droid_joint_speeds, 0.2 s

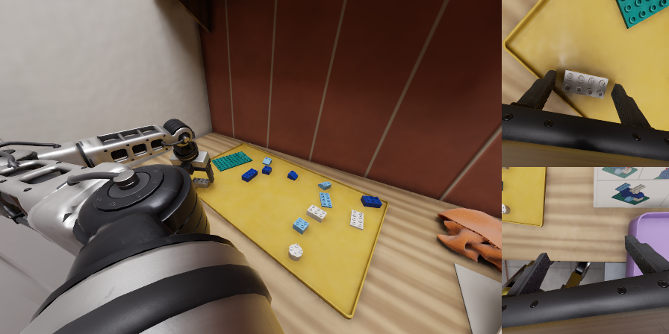R joints -22 142 56 129 -52 58 32, 328 -91 247, 27 22 -94, 64 -77 0, 110. L joints 96 137 -100 117 -106 73 35, 148 605 38, 18 24 -96, 80 -59 0, 82. Torso joints 325. Base. Head 62 34. Camera 81 79 417, 39 74 -56, 88 -47 0

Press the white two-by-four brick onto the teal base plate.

[0.00, 0.00, 0.00, 0.00, 0.00, 0.00, 0.00, 0.00, 0.01, -0.01, -0.15, -0.03, -0.07, -0.13, 0.02, 0.25, 0.000, 0.000, 0.000, 0.00, 0.00, 0.00]
